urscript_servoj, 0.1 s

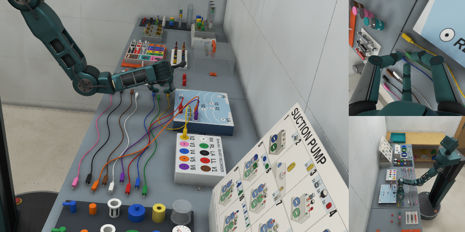R joints 11 26 84 74 -92 110, 558 100 56, 14 54 -83, -20 -81 -56, 22, tips 0 -19 152, 17 10 153, -17 10 152. Torso joints 628. Base. Camera 242 -1289 705, 23 85 -48, 97 -22 9
servoj([0.1871, 0.4535, 1.4682, 1.2860, -1.6108, 1.9171])
rq_move(217)
set_thumb([0.000, -0.019, 0.152])
set_index([0.017, 0.010, 0.153])
set_middle([-0.017, 0.010, 0.152])
set_torso([0.628])
set_base([0.000, 0.000, 0.0000])

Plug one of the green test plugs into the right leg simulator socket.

servoj([0.1808, 0.4179, 1.4384, 1.3206, -1.5722, 1.8632])
set_thumb([0.000, -0.020, 0.152])
set_base([0.000, 0.000, 0.0002])
